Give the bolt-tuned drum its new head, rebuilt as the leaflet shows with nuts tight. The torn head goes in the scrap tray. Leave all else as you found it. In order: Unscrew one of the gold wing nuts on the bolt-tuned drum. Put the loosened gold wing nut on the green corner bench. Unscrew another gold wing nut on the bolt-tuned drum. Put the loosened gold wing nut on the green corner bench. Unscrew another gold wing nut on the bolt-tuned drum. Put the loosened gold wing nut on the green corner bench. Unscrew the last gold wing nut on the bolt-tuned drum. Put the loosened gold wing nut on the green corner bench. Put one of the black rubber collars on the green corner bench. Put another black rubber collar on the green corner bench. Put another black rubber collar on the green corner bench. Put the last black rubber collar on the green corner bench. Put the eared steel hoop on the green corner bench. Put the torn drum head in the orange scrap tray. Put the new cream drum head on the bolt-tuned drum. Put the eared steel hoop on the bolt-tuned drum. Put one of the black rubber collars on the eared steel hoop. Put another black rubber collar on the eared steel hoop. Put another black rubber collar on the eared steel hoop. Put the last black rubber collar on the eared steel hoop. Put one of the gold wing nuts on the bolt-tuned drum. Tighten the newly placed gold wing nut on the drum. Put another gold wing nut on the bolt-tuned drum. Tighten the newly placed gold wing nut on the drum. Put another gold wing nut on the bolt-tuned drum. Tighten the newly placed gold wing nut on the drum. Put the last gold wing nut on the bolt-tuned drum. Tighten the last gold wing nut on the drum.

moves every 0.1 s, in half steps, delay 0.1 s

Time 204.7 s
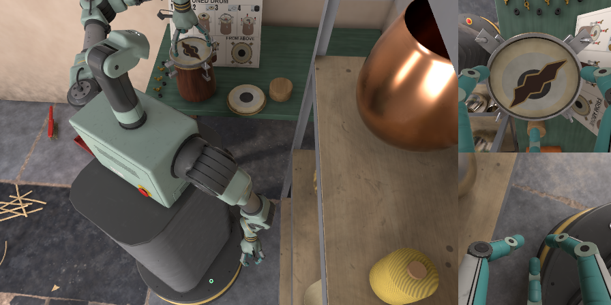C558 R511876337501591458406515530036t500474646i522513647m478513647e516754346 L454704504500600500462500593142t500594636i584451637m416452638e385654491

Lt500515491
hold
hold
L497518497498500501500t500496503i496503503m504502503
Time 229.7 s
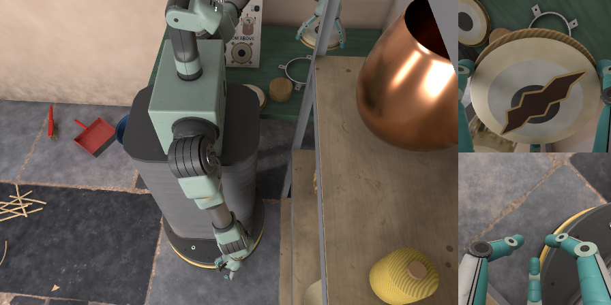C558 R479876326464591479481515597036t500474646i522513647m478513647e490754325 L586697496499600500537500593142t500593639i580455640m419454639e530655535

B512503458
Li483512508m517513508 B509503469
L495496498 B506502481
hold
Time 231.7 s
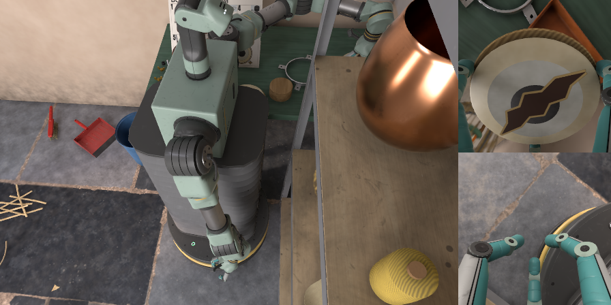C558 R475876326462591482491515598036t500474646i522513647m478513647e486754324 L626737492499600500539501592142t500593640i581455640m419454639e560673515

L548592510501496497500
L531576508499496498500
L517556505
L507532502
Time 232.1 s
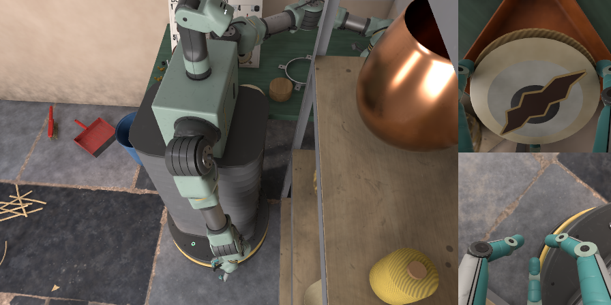C558 R475876326462591482491515598036t500474646i522513647m478513647e486754324 L633752493499600499537501593142t500593640i581455640m419454639e565681508

L501512497501500497500
hold
hold
Lt500481507m516512507
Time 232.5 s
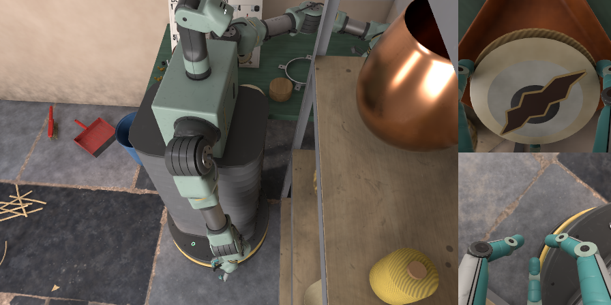C558 R475876325462591482491515598036t500474646i522513647m478513647e486754324 L633754493500600500537500593142t500593640i580455640m419454639e565683507

hold
hold
L497494499
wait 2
L497508499
L499522498
L499546498
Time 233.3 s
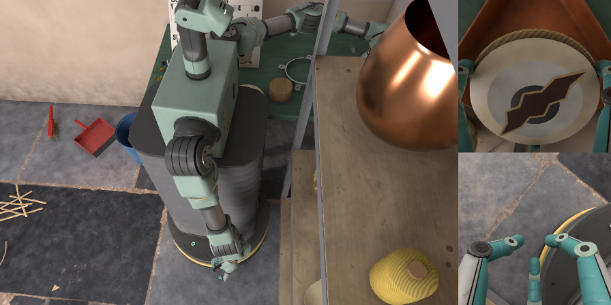C558 R475876326462591482491515598036t500474646i522513647m478513647e486754324 L633755493500600500537500593142t500593640i580454640m419454639e565684506

L499558498
L497558499
L497540499
L497520499
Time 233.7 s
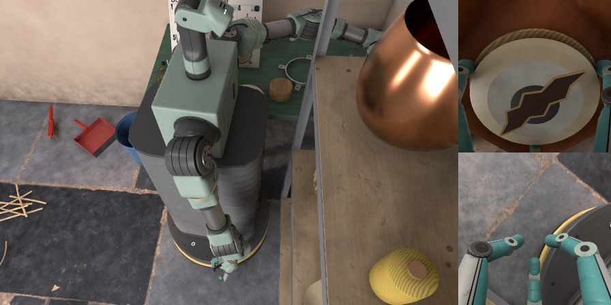C558 R475876326462591482491515598036t500474646i522513647m478513647e486754324 L634765493499600500537501593142t500593640i580454640m419454639e566689503

hold
hold
hold
Lt500490504i492506504m508506505
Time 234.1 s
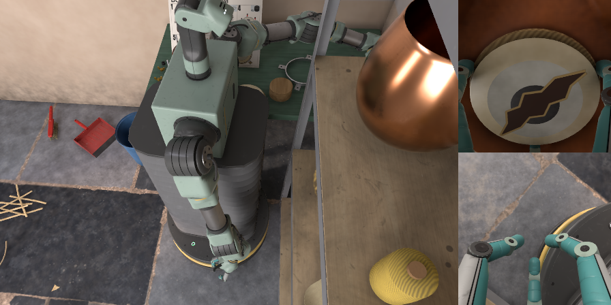C558 R475876326462591482491515598036t500474646i522513647m478513647e486754324 L634767493500600500537500593142t500593639i581454639m418454639e566690503

Lt500501500i500500501m500500501
Lt500502499i501499499m499499499
L497494499t500503498i502499498m498499498
Lt500503497i503498497m497498497
Lt500507494i506497495m494496495
Lm496497497
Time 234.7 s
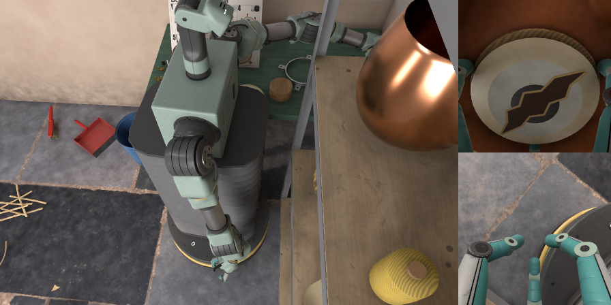C558 R475876326462591482491515598036t500474646i522513647m478513647e486754324 L634767493500600500537500593142t500597637i583452637m416452637e566690503

Lt500504497i504497497m497498498
hold
hold
L496484500
L496460500
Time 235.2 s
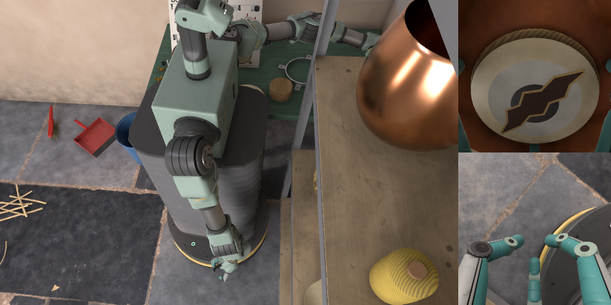C558 R475876326462591482491515598036t500474646i522513647m478513647e486754324 L634767493500600500537500593142t500602633i588449634m412449634e566689503

L495426498500514500500
L492396496500534500500
L482378492500566500500
L468372484500596500500
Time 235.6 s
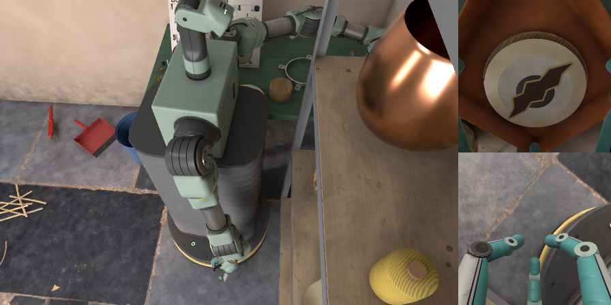C558 R475876326462591482491515598036t500474646i522513647m478513647e486754324 L633754493500600500547500588142t500602633i588449634m412449634e565681508

L453376477500620500500
L444380474500630500500
L438382472500632500500
L438382470501632502500
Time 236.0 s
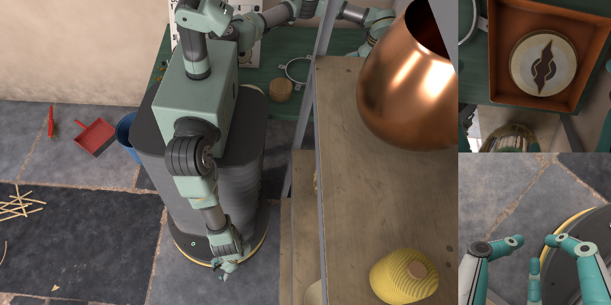C558 R475876325462591482491515598036t500474646i522513647m478513647e486754324 L626733490501600500593499536142t500602633i588449634m412449634e559668517

L438382470501632502500
L438384472501632502500
L438384472501630502500
L440386471501628502500
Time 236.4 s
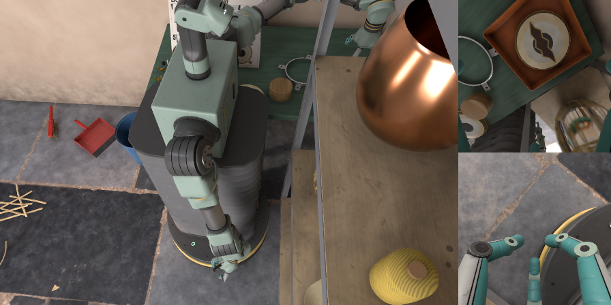C558 R475876325462591482491515598036t500474646i522513647m478513647e486754324 L615713485501600500591500458142t500602633i588449634m412449634e554656521

L443396472501618502500
L448414474501606502500
L459440481501578502500
L476466487499544503500
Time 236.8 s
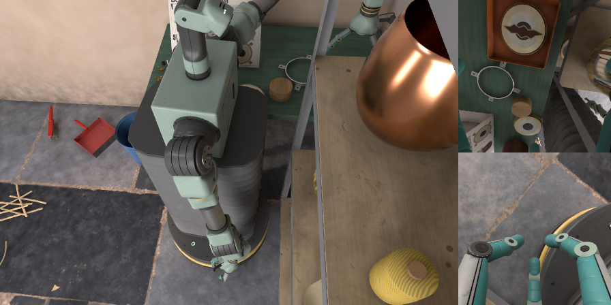C558 R475876326462591482491515598036t500474646i522513647m478513647e486754324 L606696480500600500543500410142t500602633i588449634m412449634e550646523

L490486495
hold
L497496499500500500500
L497496499
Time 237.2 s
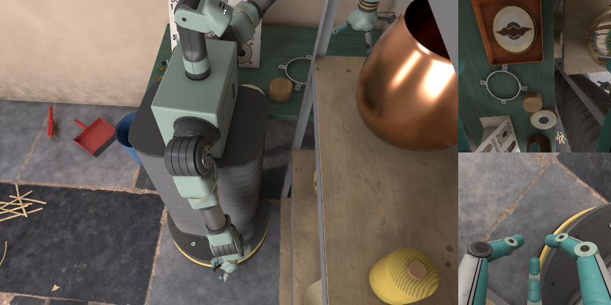C558 R475876326462591482491515598036t500474646i522513647m478513647e486754324 L604694479499600500531500405142t500602633i588449634m412449634e550646522

B499500502
B497499509
B495498520
B492497532
